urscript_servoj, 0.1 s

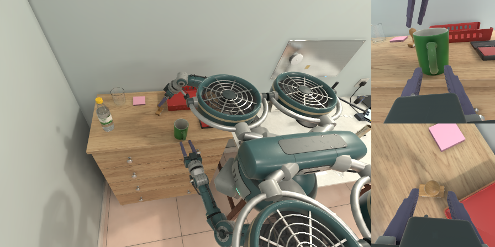R joints 67 90 -61 76 79 -67 20, 348 -578 1047, 42 -27 -87, -54 -84 0, 48. L joints 46 -8 -87 75 52 -5 -6, 255 -302 999, 10 -98 -14, -99 -10 0, 36. Torso joints 603. Camera 416 238 1800, -17 -63 -75, -98 18 8
servoj([1.1619, 1.5705, -1.0665, 1.3252, 1.3759, -1.1716, 0.3539]) # right
rq_move(102) # right
servoj([0.8009, -0.1480, -1.5271, 1.3040, 0.9027, -0.0924, -0.1133]) # left
rq_move(140) # left
set_torso([0.603])

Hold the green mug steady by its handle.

servoj([1.1276, 1.5028, -1.0894, 1.2267, 1.3730, -1.1018, 0.3244]) # right
servoj([0.8670, -0.2626, -1.6242, 1.1323, 0.9675, 0.0122, -0.0732]) # left
